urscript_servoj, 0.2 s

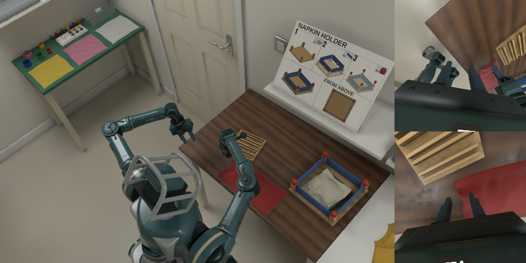R joints 93 -14 -101 52 -84 81 63, 502 128 809, 6 0 -100, 4 -100 0, 40. L joints 123 80 -119 111 -69 79 -106, 400 333 887, 7 -32 -94, 70 -66 27, 40. Torso joints 265. Base. Camera -168 -658 2369, 33 53 -78, 73 -67 -14
servoj([1.6182, -0.2471, -1.7552, 0.9022, -1.4677, 1.4200, 1.1074]) # right
rq_move(163) # right
servoj([2.1546, 1.3921, -2.0746, 1.9340, -1.2030, 1.3813, -1.8502]) # left
rq_move(163) # left
set_torso([0.265])
set_base([0.000, 0.000, 0.0000])

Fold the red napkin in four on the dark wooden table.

servoj([1.6054, -0.2832, -1.7823, 0.8274, -1.4911, 1.4186, 1.0725]) # right
servoj([2.1219, 1.3504, -2.0628, 2.0231, -1.2869, 1.3178, -1.8623]) # left
